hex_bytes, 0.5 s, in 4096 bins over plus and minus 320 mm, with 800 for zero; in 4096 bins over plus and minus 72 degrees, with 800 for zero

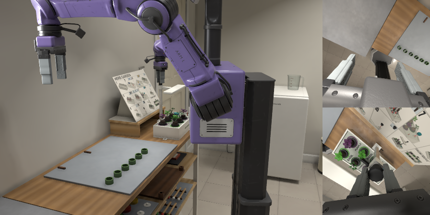R -8 297 1878, 1 100 -1, -49 1 87, 32. L -327 129 912, 0 100 0, 7 0 100, 94. Base. Camera 613, 0 24 97, 100 1 0

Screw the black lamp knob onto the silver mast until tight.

8008008007FF80080D7EA800800800800800800000800800800
